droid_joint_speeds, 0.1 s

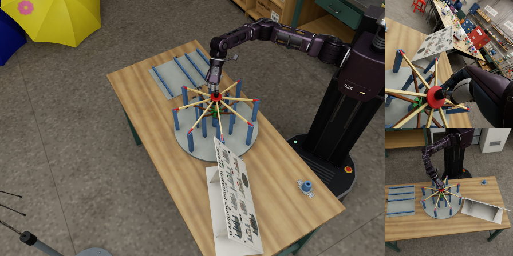R joints 110 88 -101 76 109 -68 -36, 439 -506 268, 1 -1 -100, 93 36 1, 0, tips 13 37 103, 20 47 105, 5 45 104, -8 34 55, -18 33 50. Torso joints 662. Base. Camera 1234 43 1310, -44 -39 -81, -61 79 -6

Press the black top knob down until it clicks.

[0.00, 0.00, 0.00, 0.00, 0.00, 0.00, 0.00, 0.87, 0.001, -0.018, 0.010, 0.000, 0.000, 0.000, 0.000, 0.000, 0.000, 0.000, 0.000, 0.000, 0.000, 0.000, 0.000, 0.000, 0.000, 0.000, 0.00]
